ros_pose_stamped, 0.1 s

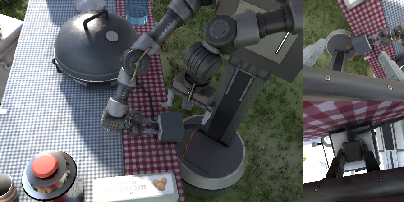R 408 -212 55, -59 71 -38, -77 -64 0, 35. L 508 -64 428, 0 0 -100, 0 -100 0, 110. Camera 1001 75 1106, -54 -29 -79, -56 83 7
right_pose: {position: {x: 0.4078, y: -0.2117, z: 0.0554}, orientation: {x: -0.751, y: 0.354, z: 0.505, w: 0.236}}
right_gripper: {position: 0.0348}
left_pose: {position: {x: 0.5078, y: -0.0642, z: 0.4284}, orientation: {x: -1.000, y: 0.000, z: 0.000, w: 0.000}}
left_gripper: {position: 0.1100}

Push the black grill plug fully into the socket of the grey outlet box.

right_pose: {position: {x: 0.4048, y: -0.2077, z: 0.0574}, orientation: {x: -0.747, y: 0.353, z: 0.510, w: 0.238}}
right_gripper: {position: 0.0249}
left_pose: {position: {x: 0.5080, y: -0.0656, z: 0.4284}, orientation: {x: -1.000, y: 0.001, z: 0.000, w: 0.000}}
